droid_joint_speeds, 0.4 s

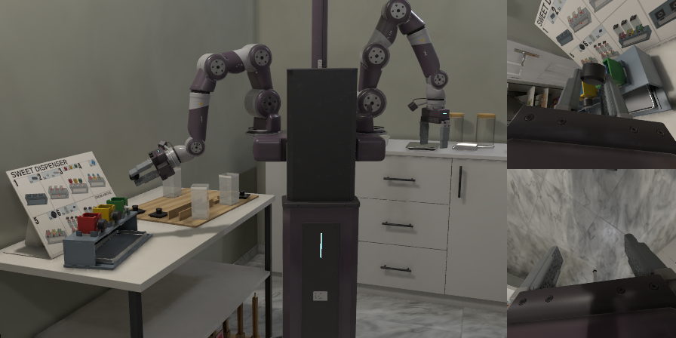R joints 92 4 8 142 0 26 -25, 52 -417 299, 0 0 -100, 92 40 0, 94. L joints 118 10 78 84 -13 -57 111, -118 611 213, -25 87 -43, 42 -30 -86, 31. Torso joints 781. Base. Camera -1970 162 592, 98 3 -19, 3 -100 -1

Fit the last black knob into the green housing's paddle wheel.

[0.00, 0.00, 0.00, 0.00, 0.00, 0.00, 0.00, 0.00, 0.18, 0.59, -0.05, -0.44, 0.05, -0.03, 0.54, 0.77, 0.000, 0.000, 0.000, 0.000]
